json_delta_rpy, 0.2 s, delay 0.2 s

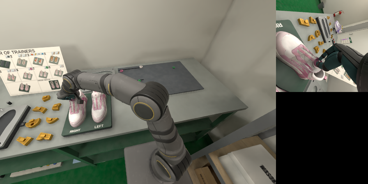R 431 426 951, 42 1 -91, 0 100 1, 1, tips 13 29 103, 13 50 104, 5 37 63. Base. Head -12 48. Camera 14 142 1390, 66 -14 -74, -21 -98 0

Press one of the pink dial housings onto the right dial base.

{"arm": {"position": {"x": -2.8, "y": 0.3, "z": 3.7}, "grip": 0.41, "thumb": {"thumb_x": 0.0, "thumb_y": -0.2, "thumb_z": -0.3}, "index": {"index_x": -0.4, "index_y": -3.8, "index_z": 0.1}}}
